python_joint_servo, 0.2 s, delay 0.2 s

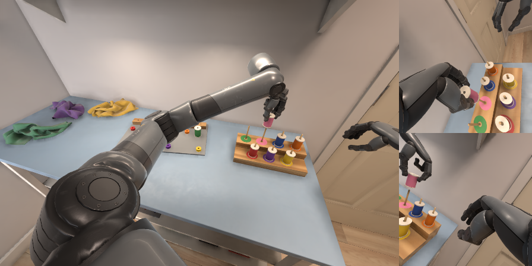R joints 52 35 -28 78 74 -47 -8, 758 -81 179, 23 44 -87, 72 53 46, 23, tips 17 27 123, 25 66 125, 6 66 125, -14 67 121. L joints 57 48 -34 92 57 -79 25, 694 182 200, -1 0 -100, -95 30 1, 29, tips 17 -23 124, 25 -68 125, 6 -69 125, -13 -41 60. Torso joints 584. Base. Head 41 40. Camera 115 56 548, 58 50 -64, 66 -75 0
right.servo_j([0.911, 0.616, -0.482, 1.362, 1.289, -0.828, -0.139])
right.gripper.move(0.023)
right.move_thumb(0.017, 0.027, 0.123)
right.move_index(0.025, 0.066, 0.125)
right.move_middle(0.006, 0.066, 0.125)
right.move_ring(-0.014, 0.067, 0.121)
left.servo_j([0.990, 0.842, -0.600, 1.611, 0.992, -1.380, 0.439])
left.gripper.move(0.029)
left.move_thumb(0.017, -0.023, 0.124)
left.move_index(0.025, -0.068, 0.125)
left.move_middle(0.006, -0.069, 0.125)
left.move_ring(-0.013, -0.041, 0.060)
torso.move(0.584)
base.move(0.000, 0.000, 0.000)
head.move(0.715, 0.697)

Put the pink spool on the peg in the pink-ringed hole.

right.servo_j([0.911, 0.617, -0.482, 1.364, 1.288, -0.828, -0.137])
right.move_ring(-0.015, 0.067, 0.121)
left.servo_j([0.974, 0.832, -0.611, 1.601, 0.984, -1.365, 0.437])
left.gripper.move(0.014)
left.move_thumb(0.017, -0.029, 0.123)
left.move_index(0.025, -0.065, 0.124)
left.move_middle(0.006, -0.066, 0.124)
head.move(0.714, 0.697)
